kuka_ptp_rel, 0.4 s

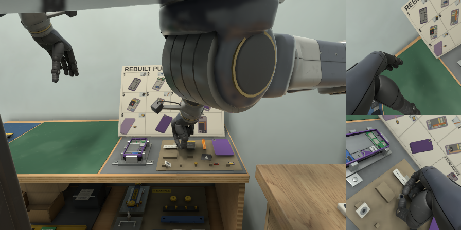R joints 54 83 -107 109 48 -51 53, 482 -152 30, -1 0 -100, 94 33 -1, 1, tips 18 35 106, 18 58 108, 7 45 63, -10 42 56, -22 41 51. L joints 52 99 -64 107 75 -91 53, 489 189 271, 0 0 -100, -100 0 0, 96, tips 15 12 123, 21 -106 124, 4 -106 125, -13 -107 122, -28 -104 102. Torso joints 581. Base. Camera -192 -174 362, 95 6 -31, 5 -100 -3

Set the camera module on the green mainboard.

R: PTP_REL {A1 -14.60, A2 -1.01, A3 5.95, A4 -5.07, A5 -2.19, A6 -12.65, A7 13.76}
R: GRIP(0.0)
L: PTP_REL {A1 -0.04, A2 0.11, A3 0.10, A4 -0.05, A5 0.10, A6 -0.08, A7 0.00}
